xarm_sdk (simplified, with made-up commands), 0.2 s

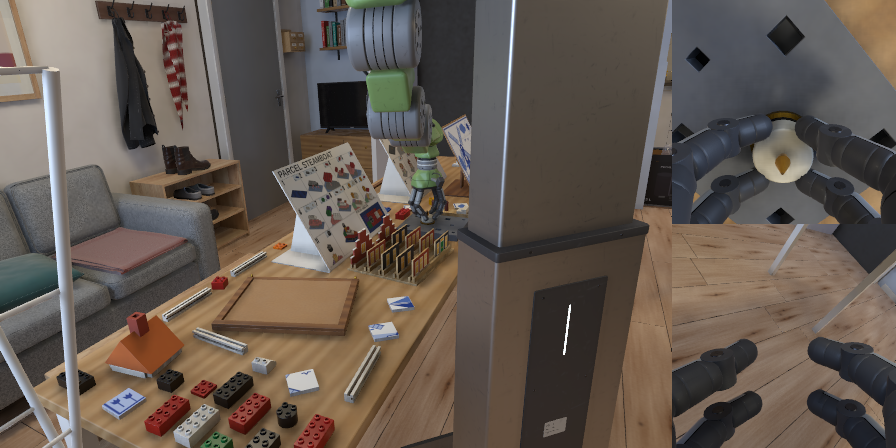R 322 -364 636, 88 -22 -42, 5 -84 55, 29, tips 18 -23 147, 18 22 147, -18 22 147, -18 -22 147. L 539 -114 808, -2 0 -100, 0 100 0, 13, tips 18 14 146, 18 -15 146, -18 -17 146, -18 15 146. Base. Camera -685 506 1278, 91 -24 -34, -28 -96 -7
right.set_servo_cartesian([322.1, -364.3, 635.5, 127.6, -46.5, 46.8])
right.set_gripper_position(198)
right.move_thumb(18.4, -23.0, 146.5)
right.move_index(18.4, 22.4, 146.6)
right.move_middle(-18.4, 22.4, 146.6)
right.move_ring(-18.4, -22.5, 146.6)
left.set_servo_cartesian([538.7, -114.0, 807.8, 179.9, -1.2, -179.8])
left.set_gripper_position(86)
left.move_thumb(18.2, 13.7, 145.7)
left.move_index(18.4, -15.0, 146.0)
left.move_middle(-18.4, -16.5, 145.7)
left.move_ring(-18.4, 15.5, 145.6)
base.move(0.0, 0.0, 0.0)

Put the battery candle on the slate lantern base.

right.set_servo_cartesian([322.1, -364.4, 635.5, 127.5, -46.4, 46.9])
right.set_gripper_position(201)
right.move_thumb(18.4, -22.9, 146.6)
right.move_index(18.4, 22.7, 146.7)
right.move_middle(-18.4, 22.7, 146.7)
right.move_ring(-18.4, -22.8, 146.7)
left.set_servo_cartesian([538.7, -114.0, 804.4, 180.0, -1.2, -179.8])
left.set_gripper_position(0)
left.move_thumb(17.3, 8.9, 143.8)
left.move_index(20.4, -8.2, 143.3)
left.move_middle(-16.4, -6.1, 141.6)
left.move_ring(-16.4, 5.2, 141.6)
base.move(-0.1, 0.0, 0.0)
